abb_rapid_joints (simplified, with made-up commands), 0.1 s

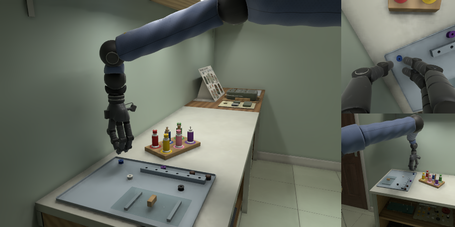R joints 102 38 -126 67 -66 18 -33, 934 -479 73, 1 -1 -100, -89 46 -1, 22, tips 0 -23 177, 15 22 178, -15 22 178. Torso joints 702. Base. Camera 408 299 450, 36 -90 -26, -93 -37 -1
MoveAbsJ [101.8,38.3,-126.1,66.9,-66.1,18.4,-32.7], v10, fine, tool0;
g_MoveTo 22.1;
Set_thumb [0.0,-23.0,176.8];
Set_index [15.2,21.6,178.2];
Set_middle [-15.2,21.6,177.9];
Set_torso [702.3];
Set_base [0.0,0.0,0.0];

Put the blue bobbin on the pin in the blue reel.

MoveAbsJ [101.3,38.2,-126.1,66.7,-65.7,18.2,-32.6], v20, fine, tool0;
g_MoveTo 22.0;
Set_thumb [0.0,-23.2,177.0];
Set_index [15.2,21.2,178.2];
Set_middle [-15.2,21.7,177.8];
